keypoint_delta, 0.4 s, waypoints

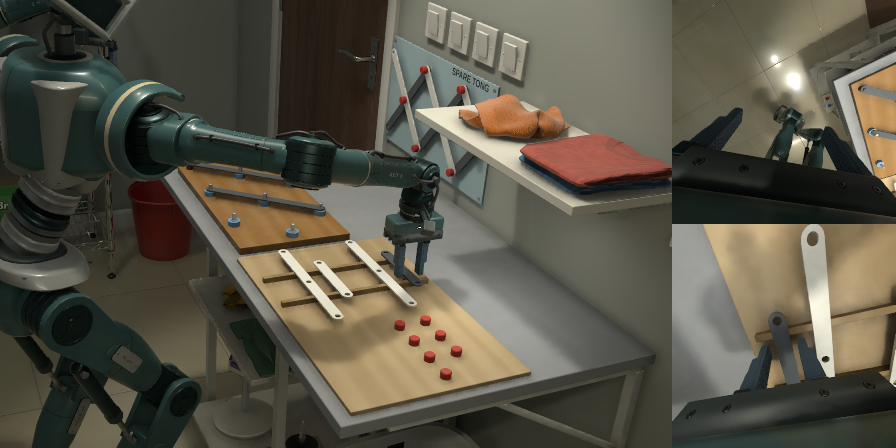R 206 828 1596, 0 100 0, -91 0 -42, 37. L -561 609 2118, 0 100 0, 96 0 -27, 110. Base. Camera 862, 3 42 91, 100 -7 0

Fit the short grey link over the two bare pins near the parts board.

R500505500466499484533500515 L500500500 B500500500
